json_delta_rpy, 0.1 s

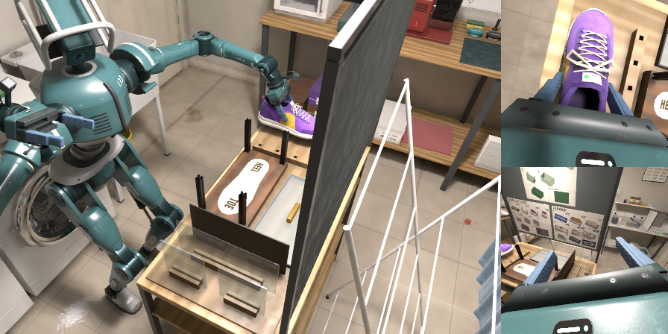R 332 -297 493, 96 27 -8, 28 -90 34, 110. L 542 496 118, 49 1 -87, 3 -100 1, 78. Base. Camera 961 -726 1028, -31 66 -69, 89 45 2

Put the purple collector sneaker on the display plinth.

{"left": {"position": {"x": 0.5, "y": -0.9, "z": 22.7}, "rotation": {"roll": 0.1, "pitch": 0.0, "yaw": -4.1}, "grip": 0.62}}
